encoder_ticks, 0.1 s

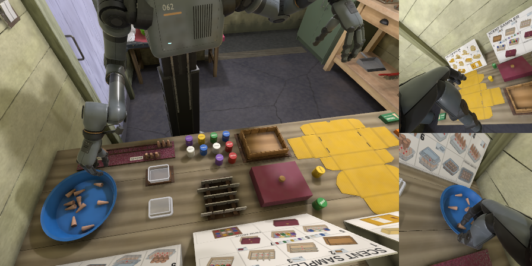R joints -33 16 5 125 -6 -67 46, 343 -440 907, -1 2 -100, 70 -71 -2, 9, tips 17 29 124, 25 64 125, 6 44 75, -13 41 66. L joints -25 60 57 126 -106 92 -167, 370 421 1226, 1 0 -100, -98 -17 -1, 96, tips 17 13 122, 29 -106 123, 6 -107 125, -18 -107 121. Torso joints 786. Base. Camera 796 -207 1551, -59 21 -78, 35 94 -1
1669,2229,2102,3475,1983,1287,2572,9,17,29,124,25,64,125,6,44,75,-13,41,66,1761,2731,2694,3484,838,3094,150,96,17,13,122,29,-106,123,6,-107,125,-18,-107,121,786,0,0,2048

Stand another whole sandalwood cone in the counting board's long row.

1739,2292,2128,3417,2073,1296,2511,9,16,29,124,25,64,125,6,44,74,-13,41,66,1762,2732,2693,3484,838,3094,151,96,17,13,122,29,-106,123,6,-107,125,-18,-107,121,786,0,0,2048
